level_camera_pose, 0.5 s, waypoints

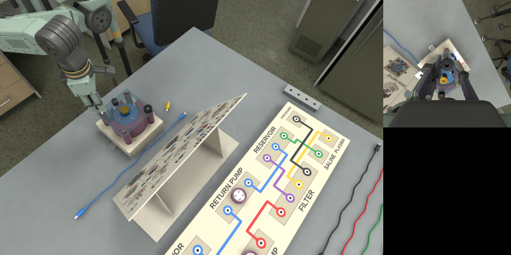R -268 613 409, 0 100 0, -20 0 98, 26. Base. Camera 783, 2 88 47, 100 -3 0
R433653352500600500480500598026 B500500500

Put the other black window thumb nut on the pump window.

R433655352500600500480500598000
